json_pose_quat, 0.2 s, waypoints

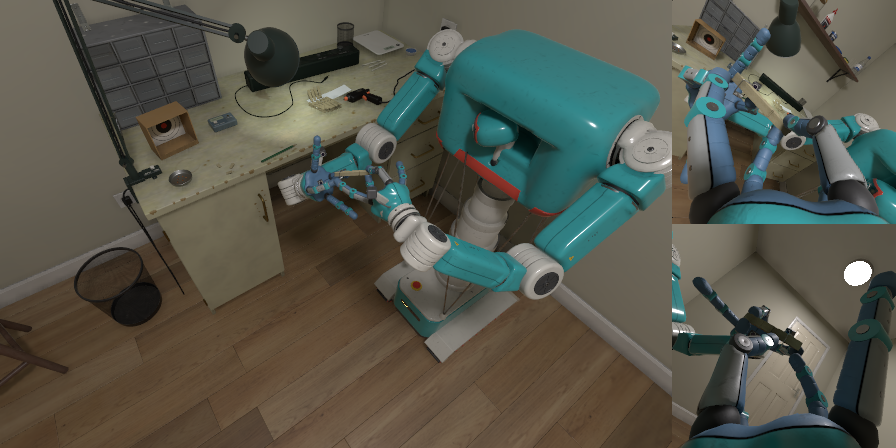R 548 -94 1005, -17 73 66, 98 17 6, 21, tips 0 -17 123, 96 0 109, 0 17 123, -92 0 112. L 493 -58 1020, -17 -98 1, -5 1 100, 4, tips 0 8 123, 75 0 122, 0 -10 122, -76 0 122. Camera 881 372 1540, -37 -52 -77, -82 57 1
{"right": {"position": [0.548, -0.094, 1.005], "rotation": [0.690, -0.243, -0.334, -0.595], "gripper": 0.021, "thumb": [0.000, -0.017, 0.123], "index": [0.096, 0.000, 0.109], "middle": [0.000, 0.017, 0.123], "ring": [-0.092, 0.000, 0.112]}, "left": {"position": [0.493, -0.058, 1.020], "rotation": [0.708, 0.701, -0.079, -0.044], "gripper": 0.004, "thumb": [0.000, 0.008, 0.123], "index": [0.075, 0.000, 0.122], "middle": [0.000, -0.010, 0.122], "ring": [-0.076, 0.000, 0.122]}}

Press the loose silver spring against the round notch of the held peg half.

{"right": {"gripper": 0.012, "thumb": [0.000, -0.011, 0.123], "index": [0.097, 0.000, 0.108], "middle": [0.000, 0.013, 0.123], "ring": [-0.095, 0.000, 0.109]}, "left": {"position": [0.494, -0.058, 1.020], "gripper": 0.000, "thumb": [0.000, -0.010, 0.111], "middle": [0.000, 0.014, 0.106], "ring": [-0.075, 0.000, 0.122]}}
